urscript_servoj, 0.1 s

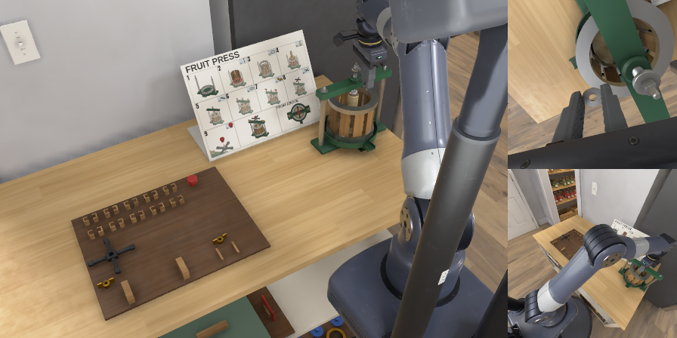R joints 24 49 53 -3 78 79, 580 -248 243, -3 -5 -100, 98 -22 -2, 22. Torso joints 547. Base. Camera -342 578 1041, 66 -32 -68, -48 -88 -4
servoj([0.4242, 0.8494, 0.9275, -0.0535, 1.3688, 1.3785])
rq_move(205)
set_torso([0.547])
set_base([0.000, 0.000, 0.0000])

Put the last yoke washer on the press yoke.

servoj([0.4644, 0.9217, 0.7554, -0.0112, 1.4558, 1.3726])
rq_move(219)
set_base([0.000, 0.000, 0.0001])
